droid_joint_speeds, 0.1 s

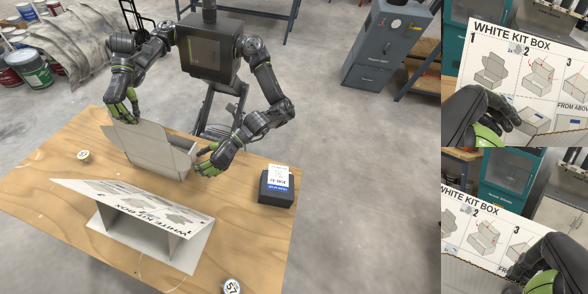R joints 79 2 -32 77 31 -93 46, 628 6 305, 16 34 -93, 99 -1 17, 0, tips 15 37 124, 21 51 125, 4 51 125, -13 50 122, -28 51 110. L joints 52 42 -25 86 74 -60 49, 629 213 197, 15 -80 -57, -98 -18 -1, 34, tips 15 -23 124, 21 -71 125, 4 -72 125, -13 -72 121, -28 -74 109. Torso joints 336. Base. Camera 974 425 767, -58 -22 -78, -37 93 1

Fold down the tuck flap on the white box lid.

[-0.25, 0.39, -0.40, 0.81, -0.18, 0.44, 0.41, 1.00, 0.001, 0.025, -0.015, -0.011, -0.016, -0.002, 0.000, 0.000, 0.000, 0.008, -0.020, 0.000, 0.014, -0.013, -0.006, 0.01, 0.00, 0.00, -0.01, 0.01, -0.01, 0.00, 0.65, 0.000, 0.000, 0.000, 0.000, 0.000, 0.000, 0.000, 0.000, 0.000, 0.000, 0.000, 0.000, 0.000, 0.000, 0.000, -0.006, 0.000, 0.000, 0.00]
